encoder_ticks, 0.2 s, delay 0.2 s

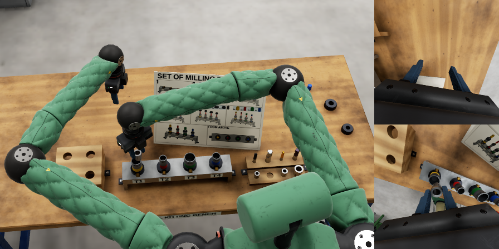R joints 103 -11 -89 94 -77 88 69, 496 398 1010, 0 0 -100, 58 -81 0, 29. L joints 110 61 -111 95 -81 85 108, 802 478 952, 0 0 -100, 97 -23 0, 65. Torso joints 566. Base. Camera -387 272 2426, 57 -3 -82, -5 -100 0
3222,1920,1038,3115,1167,3047,2835,29,3299,2746,783,3128,1122,3017,3279,65,566,0,0,2048

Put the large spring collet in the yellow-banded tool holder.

3200,1908,1010,3106,1140,3022,2834,0,3299,2746,784,3129,1122,3017,3279,65,566,0,0,2048
